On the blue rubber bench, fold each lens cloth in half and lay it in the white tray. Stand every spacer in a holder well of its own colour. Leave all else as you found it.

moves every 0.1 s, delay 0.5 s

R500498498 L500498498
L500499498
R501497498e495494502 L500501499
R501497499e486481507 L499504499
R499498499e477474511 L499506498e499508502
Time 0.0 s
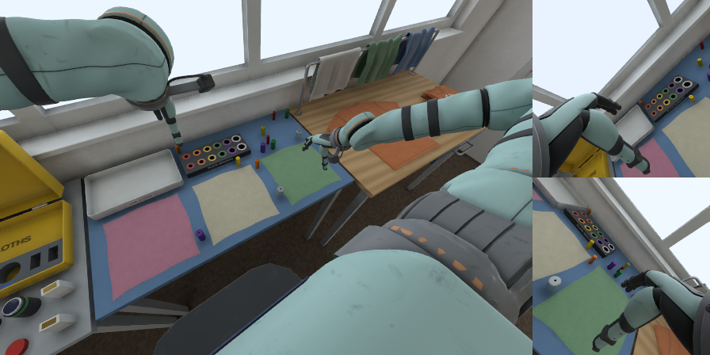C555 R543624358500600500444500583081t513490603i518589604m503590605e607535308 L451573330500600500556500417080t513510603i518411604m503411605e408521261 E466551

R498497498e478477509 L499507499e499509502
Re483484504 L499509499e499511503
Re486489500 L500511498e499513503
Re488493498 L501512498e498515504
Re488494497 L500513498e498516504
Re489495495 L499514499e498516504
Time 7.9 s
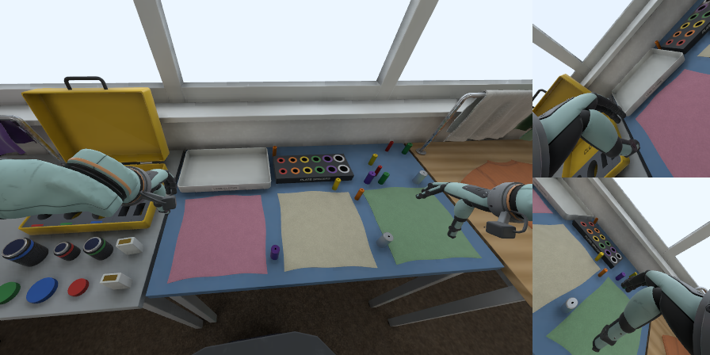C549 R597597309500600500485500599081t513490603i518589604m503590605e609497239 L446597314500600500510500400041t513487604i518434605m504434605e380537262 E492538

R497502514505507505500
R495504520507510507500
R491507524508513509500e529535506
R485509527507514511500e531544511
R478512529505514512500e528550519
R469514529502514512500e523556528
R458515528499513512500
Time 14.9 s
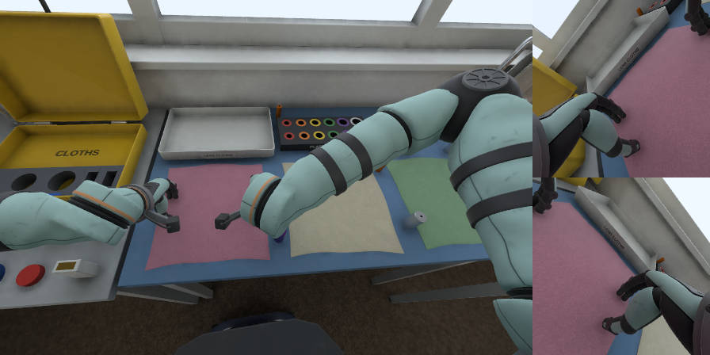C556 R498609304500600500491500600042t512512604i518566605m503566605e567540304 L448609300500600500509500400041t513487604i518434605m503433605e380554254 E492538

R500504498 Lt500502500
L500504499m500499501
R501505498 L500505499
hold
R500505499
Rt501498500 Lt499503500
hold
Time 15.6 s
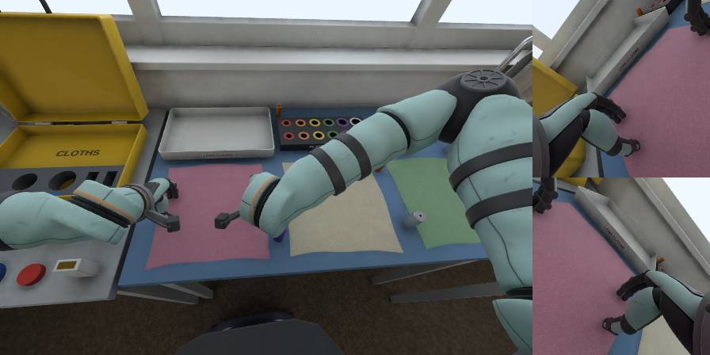C556 R498609305500600500491500600042t512513604i518567605m503567605e567540305 L448609300500600500509500400041t513487605i518434605m503434605e379554255 E492538

Rt501502501i500497501m500498501 Lt500499500i500502500m500502501
Rt500504500i500495500m500496500 L500504499t500496500i500505500m500505500
R500504499m500495500
Rt500505500i500495500 L500503499t500495500i500505500m500500501
R501504498t501500500i500499500 Lt500498500
Rt501514498i500491499 Lt500499500i500505500m500499500
Rt502528493i500482496m501491498
Rt504539486i500474492m501487496 Li500503500
Rt504533486i500477492m500485496 Lt501486498i500509499m500504500
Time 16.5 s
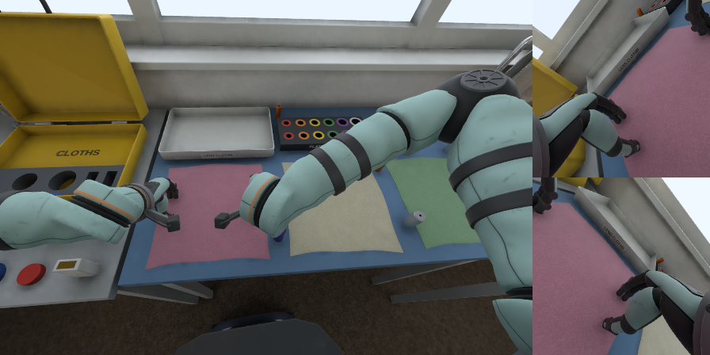C556 R498609305500600501491499600041t512512605i517566606m503565605e567540304 L448609300500600500509500400040t513488605i518436605m503435605e379554255 E492538

Rt503519491i499485495m500484497 Lt502472493i499518496m500509498
Rt502510496i499488496m500488498 Lt503461486i499525492m500513497
Rt499484509i500505504m500508504 Lt503468486i499527491m500513496
Rt499487508i501504504 Lt502481491i500522492m500511497
Rt499491506i501503503m500512503 Lt498520509i501491504m500496503
Rt500500502i500500502 Lt498515508i500496503m500498504
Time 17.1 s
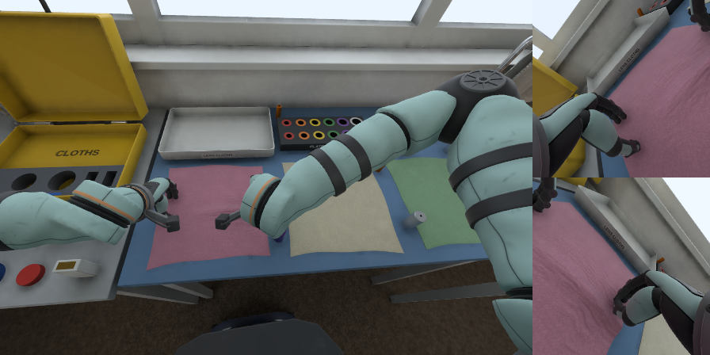C556 R498609304500600501491499600000t514543596i518547601m504556602e567540304 L448609300500600500509500400036t513485604i518437606m503436605e379554254 E492538

Rt500501501i500498501 Lt498512507i499497503m500499504
Rt499501501i500497501 Lt499501502i500499502
R500499500500500500500t499503501i500495500 L500499500500500500500i500501501m500503501
Ri501500500 Lt500498501i500502501m500504501
Rt500505500 Lt500497500i500503500m500505500
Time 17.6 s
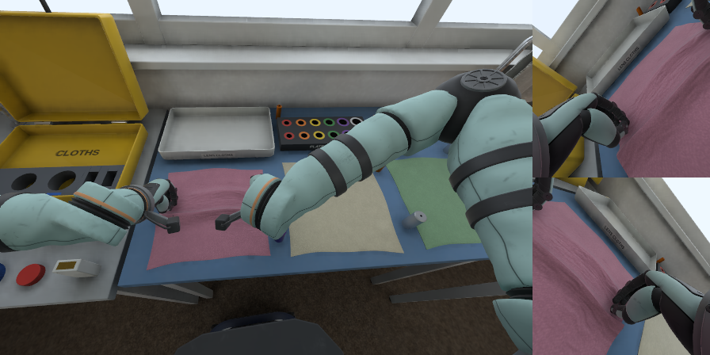C556 R499609304500600501491499600006t513535603i518548604m504558604e567540304 L448609300500600500509500400000t514462600i518452603m503448603e379554254 E492538

Rt501513494i499491496m500496499 Lt500496500i500504500m500505500
Rt503528487i498480492m500490498 Lt500495500i500505500m500500499
Rt505537477i497472486m500486496 Lt500496500
R501498499t506529483i498478490m500491497 L501499498t500508500i500493500m500496500
R501495500t505499499i500503500m500503500 L501496499t499517499i500482500m500491500
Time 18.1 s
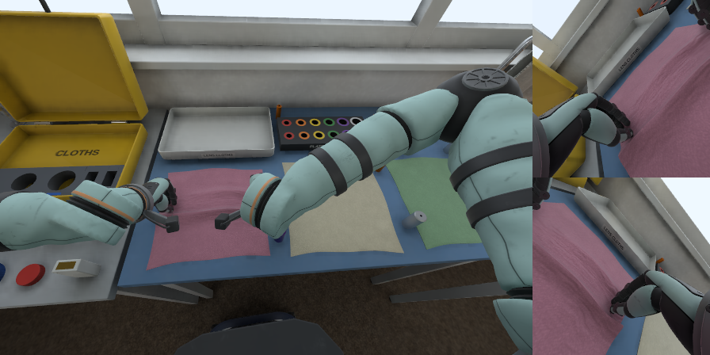C556 R498608304499600501491499600006t513536606i518545606m504562605e567540304 L448608300500600500509500400004t513468605i518453605m503450605e379553254 E492538

R500492500t503472505i502530504m500513501 L501493500t499525498i500477498m500486500
R500492500t501460506i502531503m500514502 L500491500t500522499i500478499m500484500
R501492499t502464505i501527502m500513501 L500491499501500500500t500519500i500483499m500482500
R501492498501500500500t502474501i499516499 L501491497i500489500m500486500
R501494497i499508499 L502493495
